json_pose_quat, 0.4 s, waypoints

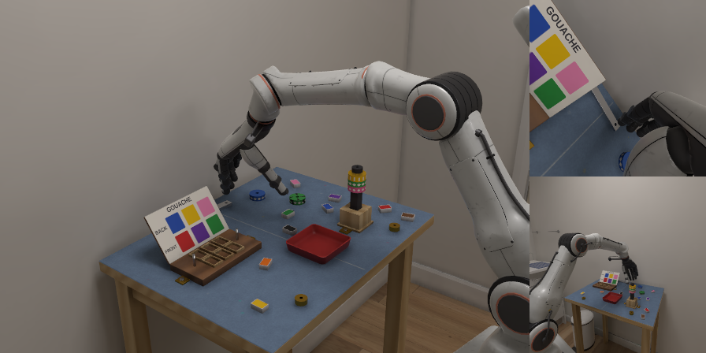R 763 57 76, -7 -31 -95, 92 35 -18, 136, tips 21 -16 175, 30 149 177, 6 149 178, -18 150 173, -40 147 146. Camera -340 874 739, 72 -56 -42, -62 -78 -3
{"arm": {"position": [0.763, 0.057, 0.076], "rotation": [0.059, 0.552, 0.819, -0.148], "gripper": 0.136, "thumb": [0.021, -0.016, 0.175], "index": [0.030, 0.149, 0.177], "middle": [0.006, 0.149, 0.178], "ring": [-0.018, 0.150, 0.173], "little": [-0.040, 0.147, 0.146]}}

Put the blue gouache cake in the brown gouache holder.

{"arm": {"position": [0.765, 0.056, 0.072], "rotation": [0.064, 0.551, 0.818, -0.154], "thumb": [0.021, -0.015, 0.175], "index": [0.030, 0.148, 0.177]}}
